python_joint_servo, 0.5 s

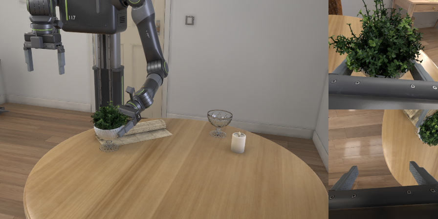R joints 63 -22 56 -4 -116 30, 595 78 303, 0 0 -100, 0 100 0, 110. L joints -5 17 86 -101 26 -69, 537 282 82, 87 -36 -34, -38 -93 0, 102. Torso joints 805. Camera 1533 721 548, -92 -22 -34, -24 97 3
right.servo_j([1.103, -0.378, 0.971, -0.064, -2.016, 0.526])
right.gripper.move(0.110)
left.servo_j([-0.082, 0.292, 1.494, -1.761, 0.459, -1.196])
left.gripper.move(0.102)
torso.move(0.805)

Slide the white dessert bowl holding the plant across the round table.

right.servo_j([1.103, -0.379, 0.971, -0.065, -2.017, 0.526])
left.servo_j([-0.008, 0.083, 1.472, -1.968, 0.552, -1.214])
left.gripper.move(0.096)
